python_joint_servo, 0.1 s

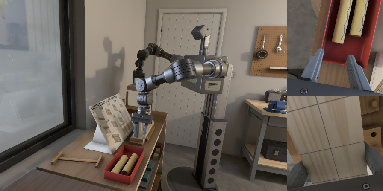R joints 118 38 -122 111 -70 16 -86, 500 -297 291, 0 0 -100, 91 -42 0, 85. L joints 91 36 -117 84 -73 -17 25, 586 404 128, 16 33 -93, 90 -43 0, 41. Torso joints 822. Camera 735 1253 545, -18 -96 -21, -98 17 6
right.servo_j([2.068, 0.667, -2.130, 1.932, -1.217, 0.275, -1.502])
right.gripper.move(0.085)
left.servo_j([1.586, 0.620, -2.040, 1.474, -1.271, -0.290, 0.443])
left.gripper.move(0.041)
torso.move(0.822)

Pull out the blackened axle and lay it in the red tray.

right.servo_j([2.075, 0.668, -2.133, 1.937, -1.215, 0.277, -1.499])
right.gripper.move(0.075)
left.servo_j([1.723, 0.610, -2.107, 1.667, -1.293, -0.187, 0.613])
